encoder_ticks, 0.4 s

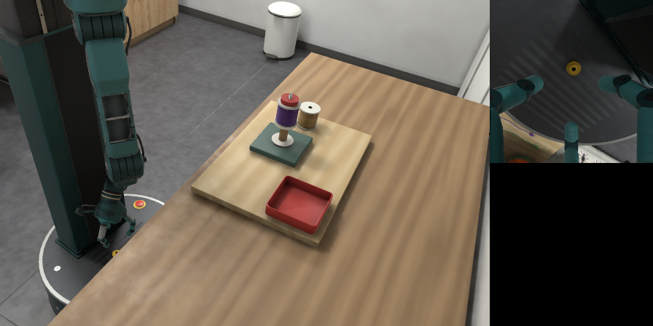R joints -148 -26 79 25 -86 32, 41 -31 373, 0 0 -100, -28 96 0, 75, tips 0 -47 153, 39 23 153, -39 23 153. Torso joints 477. Base. Camera 845 -594 1520, -38 65 -65, 82 57 9
365,1750,2951,2338,1074,2415,75,0,-47,153,39,23,153,-39,23,153,477,0,0,2048

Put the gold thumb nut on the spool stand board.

365,1744,2970,2337,1063,2420,76,0,-47,153,40,23,153,-40,23,153,433,0,0,2048
